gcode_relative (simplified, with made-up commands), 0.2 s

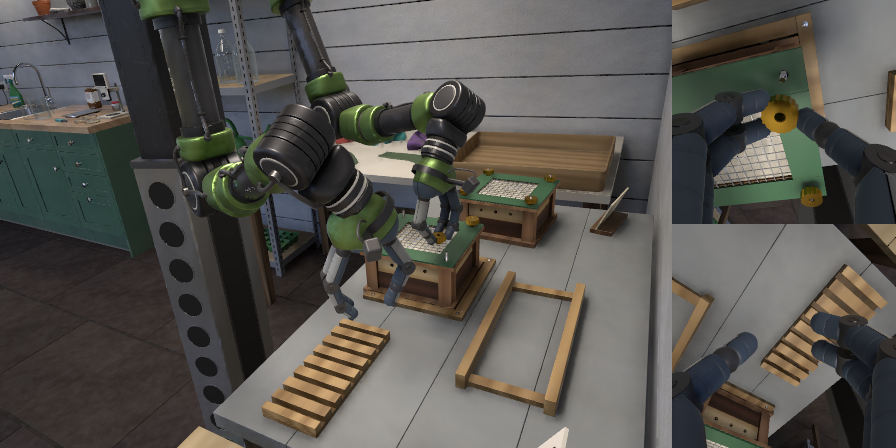R 405 -400 200, 0 1 -100, -88 -48 0, 39, tips 0 -29 145, 12 28 146, -12 28 146. L 458 -96 155, 2 4 -100, -53 -84 -4, 17, tips 0 16 144, 12 -18 146, -12 -16 145. Base. Camera 564 -938 565, -31 86 -40, 95 30 -10

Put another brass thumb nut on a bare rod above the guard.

T1 G91 G1 X0.0 Y0.0 Z0.0 A0.0 B0.0 C0.0 S39.3
T2 G91 G1 X-0.1 Y0.3 Z-0.6 A0.0 B0.0 C0.0 S1.9
T2 M100 (thumb) 0.0 3.9 2.9
T2 M100 (index) 0.0 -1.9 1.0
T2 M100 (middle) 0.0 -1.7 0.9
